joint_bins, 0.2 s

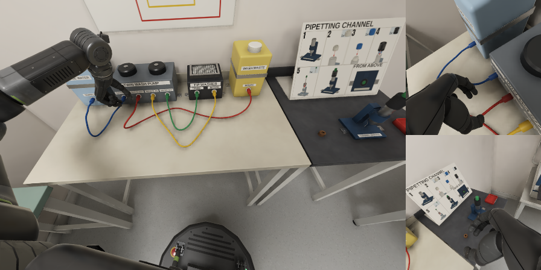R joints 128 81 -82 131 -102 94 -60, 429 -327 303, 49 42 -76, 52 -84 -13, 29, tips 15 25 125, 24 69 125, 7 69 126, -10 41 66, -22 39 59. L joints 98 63 -85 89 74 -99 133, 533 428 95, 26 -33 -91, 23 -89 39, 42, tips 15 -19 124, 24 -76 125, 7 -76 125, -10 -40 66, -22 -40 59. Torso joints 207. Base. Head 12 46. Camera 134 16 483, 58 14 -80, 20 -98 -3

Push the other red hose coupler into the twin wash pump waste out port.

128 128 128 128 128 128 128 79 128 128 128 128 128 128 128 128 128 128 128 128 128 128 128 126 158 139 159 142 137 133 194 128 137 128 128 119 128 128 119 128 128 128 128 128 128 128 128 128 128 128 128 128
